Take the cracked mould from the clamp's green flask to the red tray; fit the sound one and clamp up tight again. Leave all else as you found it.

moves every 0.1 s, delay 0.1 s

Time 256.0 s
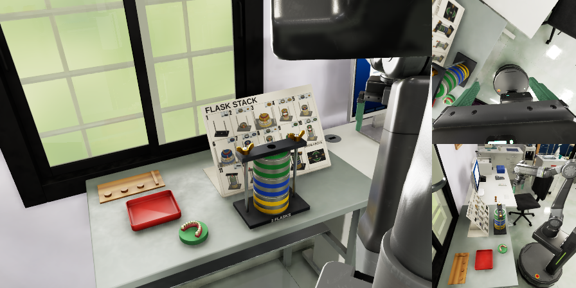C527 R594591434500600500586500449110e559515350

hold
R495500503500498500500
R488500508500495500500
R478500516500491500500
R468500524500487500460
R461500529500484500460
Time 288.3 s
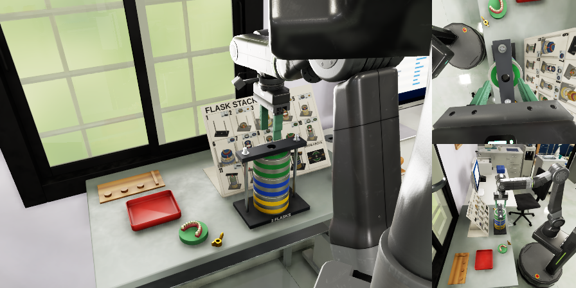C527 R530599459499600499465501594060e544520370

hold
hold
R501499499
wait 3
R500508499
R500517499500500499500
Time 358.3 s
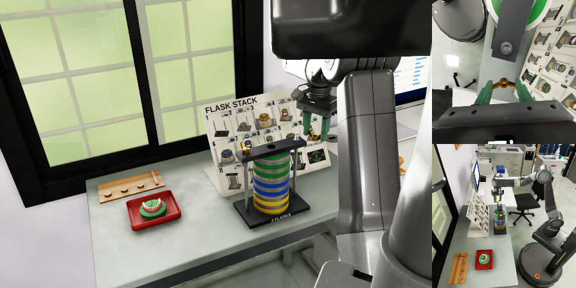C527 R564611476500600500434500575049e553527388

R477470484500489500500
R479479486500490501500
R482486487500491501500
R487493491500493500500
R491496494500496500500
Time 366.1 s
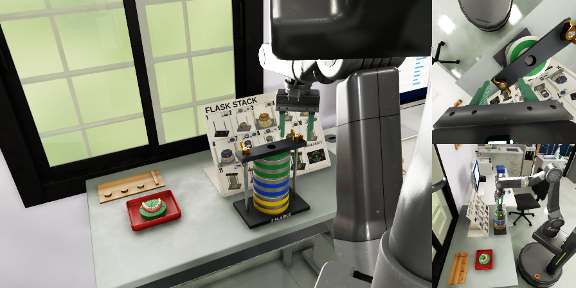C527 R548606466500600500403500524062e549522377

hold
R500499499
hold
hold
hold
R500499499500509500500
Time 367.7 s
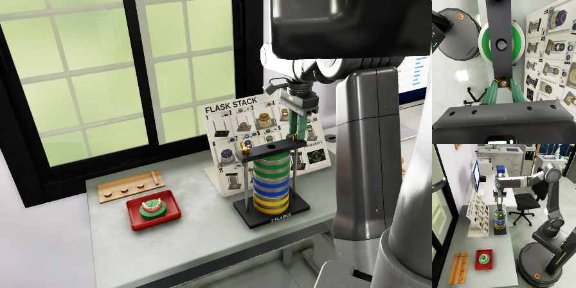C527 R549606467500600500465500593028e549522378

R500499498500520500500
R500499498500520500500
R500499498500520500500
R500499498500519500500
R500499499500519500500
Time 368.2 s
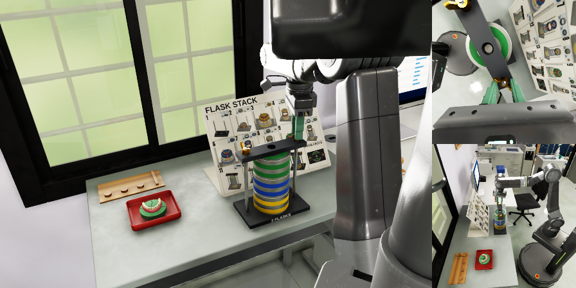C527 R549606467500600500501500600028e549522378

R500499499500520500500
R500499499500520501500
R500499499501520501500
R500499499500498500500
hold
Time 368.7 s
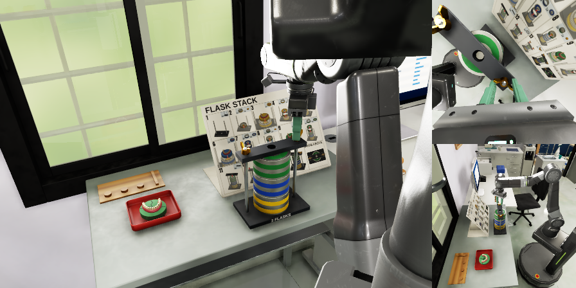C527 R549606467500600500527500596034e549522378

hold
hold
hold
R501498499500495500505
R501495499500488500500
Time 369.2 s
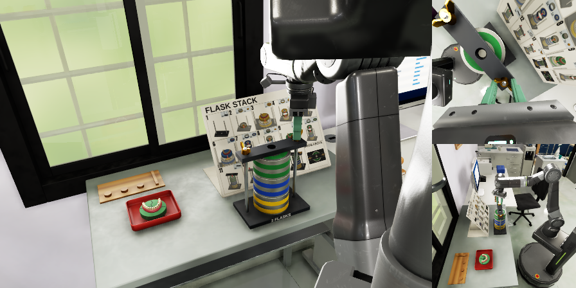C527 R549606467500600499519501598030e549522378

R499487499501492500500
R495480497501495500500
R486482493500481500500
R476486489500465500492
R466492487500458500500
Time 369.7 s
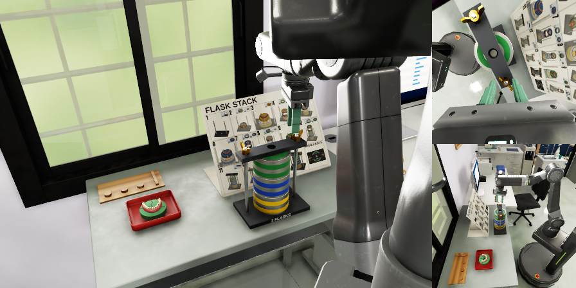C527 R545599465500600500488500599035e548521375

R460497484500456500500
R459499483500455500500
R460499484500454501500
R461501485499456501500
R464503486500460501500
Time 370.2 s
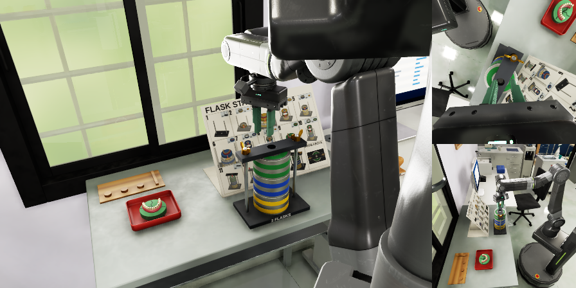C527 R523598457501600500417501555027e543520369

R473510489500467501500
R483516492500476501500
R492517496500487500500
R498513498
R501507499
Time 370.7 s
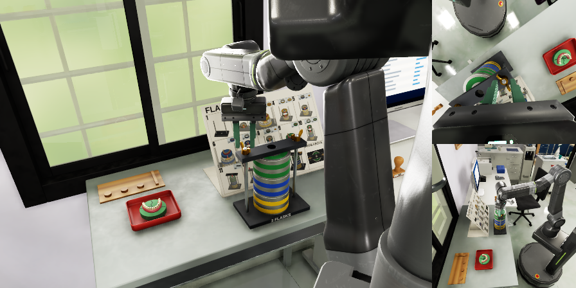C527 R512605453501600500401501512027e539520368

R501501499500500501500
hold
hold
R501500500500503500500
R501500500500519500500
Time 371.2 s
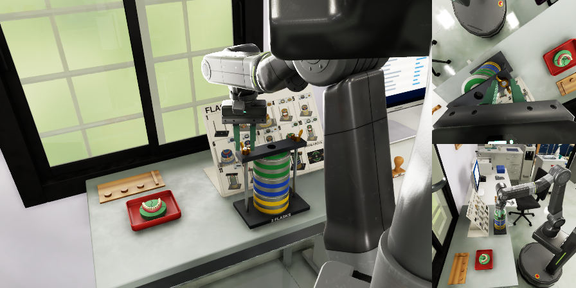C527 R512606452500600500401500513027e539520368

R500499499500536500500
R500499499500543500500
R500499499500544500500
R500499499500545500500
R500499499500545500500
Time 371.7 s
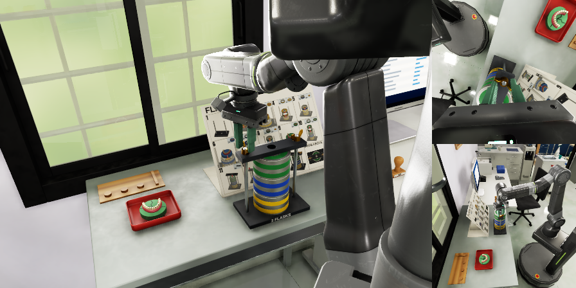C527 R512606453500600500432500574028e539520368

R500499499500545500500
R500499499500543500500
R500499499500532500500
R500499499500521500500
R500499499500517500500
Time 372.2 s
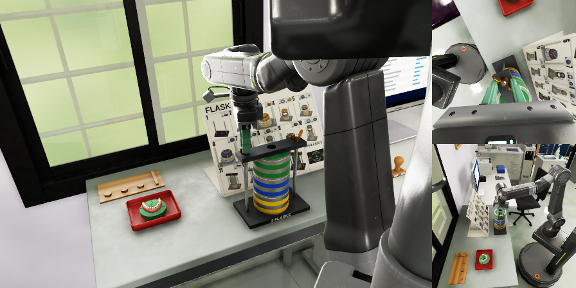C527 R512606453500600500497500600029e539520369

R500499499500516500500
R500499499500516500500
R500499499500515500500
R500499499501512500500
R500499499501509500500
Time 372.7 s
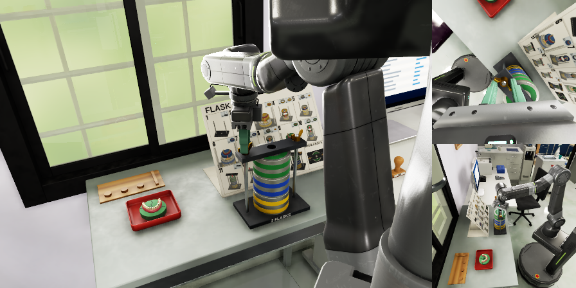C527 R512606453500600499524500597029e539520369

R500499499500508500500
R500499499500508500500
R500499499500507500500
R500499499500508500500
R500499499500513500500
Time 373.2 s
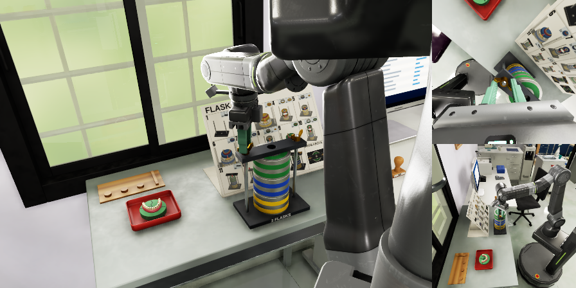C527 R512606453501600500536500593029e539520369

R500499499500518501500
R500499499500520500500
R500499499500521500500
R500499499500521500500
R500499499501520500500
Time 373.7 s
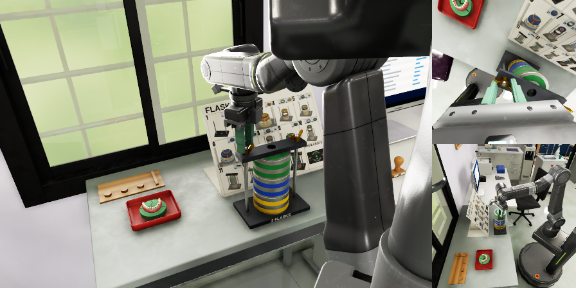C527 R512606453500600499564500576030e539520369

R500499499501520500500
R500499499500520500500
R500499499500516500500
R500499499500510500500
R500499499500508500500
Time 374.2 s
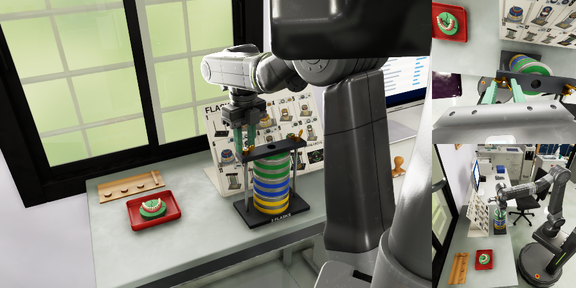C527 R512606453500600500585500553030e539520368

R500499499500508500500
R500499499500508500500
R500499499500508500500
R500499499500508500500
R500499499500508500500
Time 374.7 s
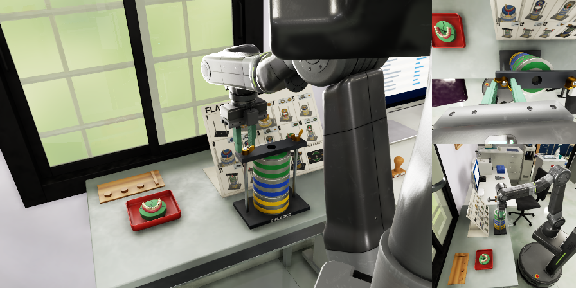C527 R512606453500600500590500544030e539520369

R500499499500508500500
R500499499500508500500
R500499499500508500500
R500499499500509500500
R501499499500514500500
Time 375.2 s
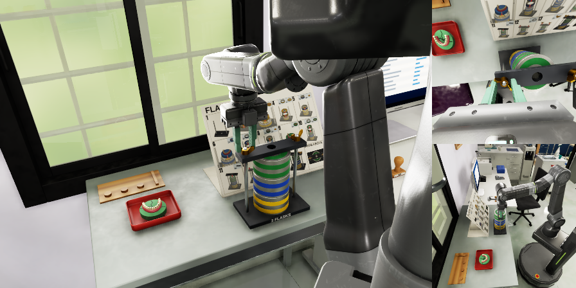C527 R512606453501600500595500532031e539520369

R501499499500499500500
hold
hold
hold
hold
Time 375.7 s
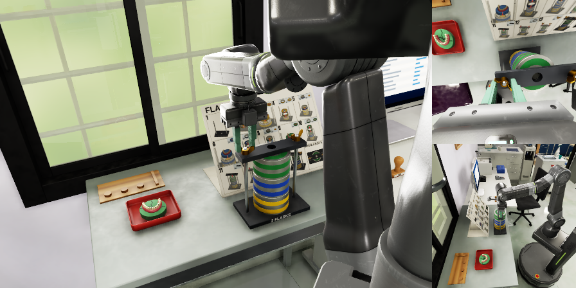C527 R512606453501600500594500534030e539520369

R501498499500494500540
R501495499500488500500
R501488499500492500500
R501481498
R502471493
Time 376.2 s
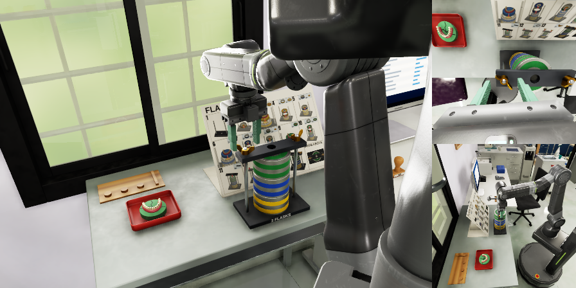C527 R512603453501600500590500545069e539520368

R504463487
R508468478
R511478472
R511485472
R509489477
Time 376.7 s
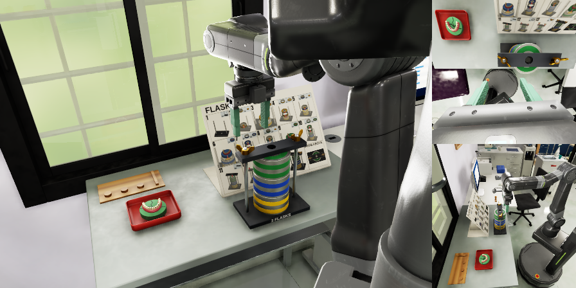C527 R516588442501600500590499544070e545516357

R506493485
R504496491
R502498495
hold
hold
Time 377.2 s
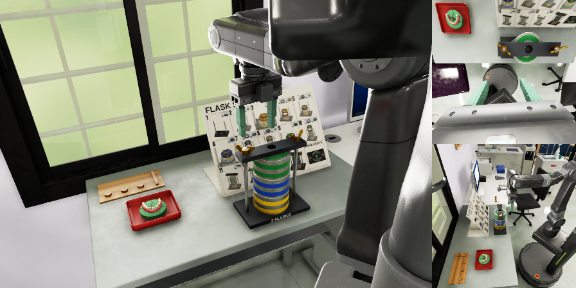C527 R518585436501600500590499544070e548515350

hold
hold
R502500499
R502500500
hold
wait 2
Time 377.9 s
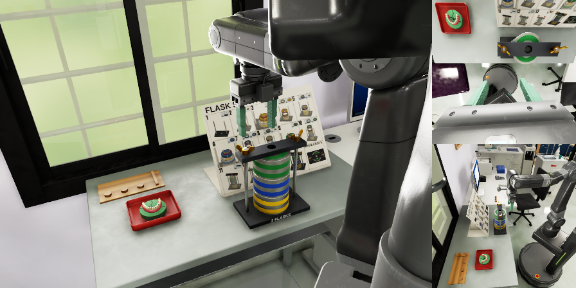C527 R518585436501600500590500544070e548515350

hold
hold
hold
hold
hold
